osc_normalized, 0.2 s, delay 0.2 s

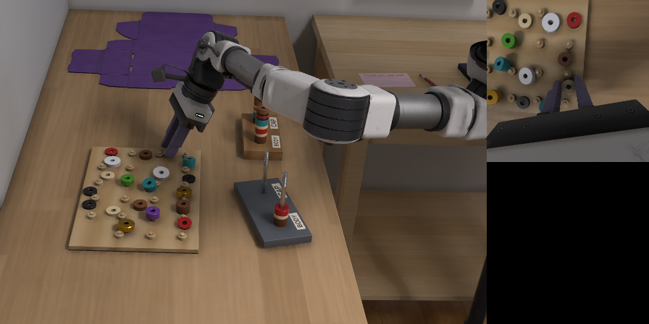R 840 -35 30, 38 18 -91, 42 -91 0, 25. Base. Camera 570 1344 866, 7 -85 -52, -99 -12 6

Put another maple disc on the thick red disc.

[-0.001, 0.001, 0.056, 0.000, 0.000, 0.000, 0.66, 0.000, 0.000, 0.000]
